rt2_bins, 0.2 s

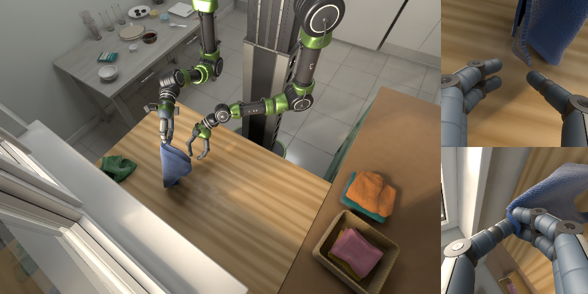R 572 -77 1123, 64 28 -71, -59 -42 -69, 0, tips 0 -6 142, 12 7 144, -12 7 144. L 478 -50 900, 80 16 -58, 21 -98 1, 28, tips 0 23 145, 12 -22 147, -12 -22 147. Base. Camera 820 407 1833, -40 -35 -85, -57 82 -7

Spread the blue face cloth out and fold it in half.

0 128 128 128 128 128 128 255 128 128 128 128 128 128 128 128 128 131 123 126 129 130 135 199 128 128 128 128 128 128 128 128 128 128 128 128
